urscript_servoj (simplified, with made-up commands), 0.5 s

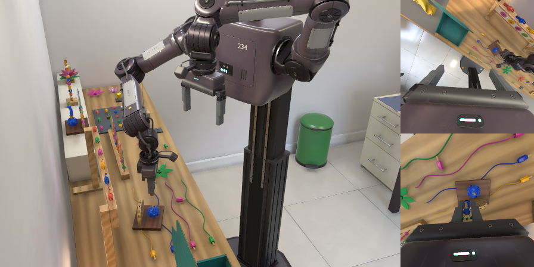R joints 54 38 -83 94 -75 -29 8, 410 -148 128, 0 0 -100, 74 67 0, 17. L joints 149 27 -127 104 -75 48 156, 453 146 559, 0 0 -100, 0 -100 0, 110. Torso joints 924. Base. Camera 1202 837 1083, -63 -59 -50, -68 73 0
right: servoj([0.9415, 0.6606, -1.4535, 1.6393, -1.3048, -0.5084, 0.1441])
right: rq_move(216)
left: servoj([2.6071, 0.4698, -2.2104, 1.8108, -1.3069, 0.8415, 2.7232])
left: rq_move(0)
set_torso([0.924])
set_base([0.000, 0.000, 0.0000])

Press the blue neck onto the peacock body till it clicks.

right: servoj([0.9350, 0.5793, -1.4706, 1.5197, -1.2542, -0.5126, 0.0957])
right: rq_move(255)
left: servoj([2.6077, 0.4711, -2.2102, 1.8116, -1.3071, 0.8421, 2.7231])
set_base([0.000, 0.000, -0.0001])
